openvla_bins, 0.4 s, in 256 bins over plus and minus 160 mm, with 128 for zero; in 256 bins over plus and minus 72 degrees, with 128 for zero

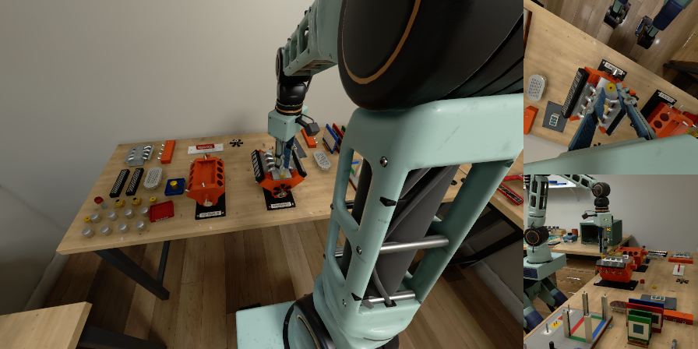R 65 -29 611, 0 71 70, -61 55 -56, 27. Base. Camera 1392, 0 -70 -71

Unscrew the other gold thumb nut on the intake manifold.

128 139 139 128 151 150 22 128 128 128
